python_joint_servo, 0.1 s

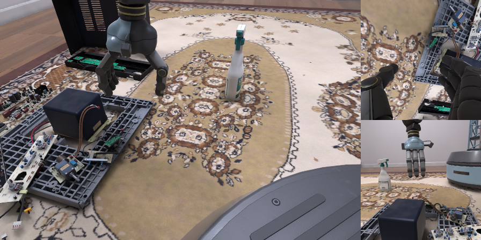R joints 11 73 11 94 -16 11 -53, 716 12 205, 6 12 -99, 49 86 13, 107, tips 0 -70 176, 30 60 178, 0 60 178, -30 60 178. Torso joints 164. Camera 172 140 523, 70 -34 -63, -46 -89 -3
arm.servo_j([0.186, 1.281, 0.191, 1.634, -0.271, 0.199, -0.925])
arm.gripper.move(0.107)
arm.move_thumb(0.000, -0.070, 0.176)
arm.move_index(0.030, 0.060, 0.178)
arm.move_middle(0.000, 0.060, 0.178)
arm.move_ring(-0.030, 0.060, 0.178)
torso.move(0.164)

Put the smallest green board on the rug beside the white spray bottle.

arm.servo_j([0.178, 1.323, 0.196, 1.640, -0.199, 0.109, -0.838])
arm.gripper.move(0.088)
arm.move_thumb(0.000, -0.061, 0.175)
arm.move_index(0.030, 0.048, 0.178)
arm.move_middle(0.000, 0.048, 0.178)
arm.move_ring(-0.030, 0.048, 0.178)
